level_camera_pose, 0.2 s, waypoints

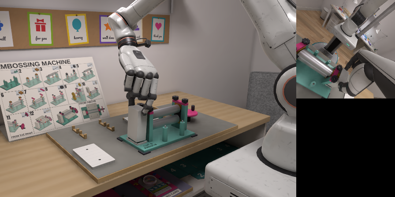R -29 260 840, -14 99 -6, 61 4 -79, 31, tips 21 30 177, 21 102 178, 9 64 89, -15 61 79, -31 60 72. Base. Camera 415, 0 27 96, 100 -2 0
R493565460486599494561504421031t500500500i500500500m500500500r500500500l500500500 B500500500

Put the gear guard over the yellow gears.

R492566460485599494561504421017t501513498i501487498l501500500
